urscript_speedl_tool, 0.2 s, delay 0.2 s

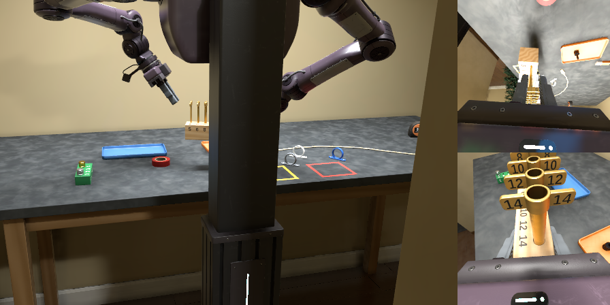R -19 413 1503, -85 53 3, 4 1 100, 50. L -173 310 1525, 58 82 -4, 7 0 100, 19. Base. Camera 543, 1 31 95, 100 -2 0

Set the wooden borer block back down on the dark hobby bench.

speedl(in_tool([0.044, -0.059, 0.226, 0.28, -0.03, -0.17]), a=5) # right
rq_move(163) # right
speedl(in_tool([0.018, -0.014, -0.024, 0.00, 0.00, 0.00]), a=5) # left
rq_move(211) # left
set_base([0.000, 0.000, 0.00])
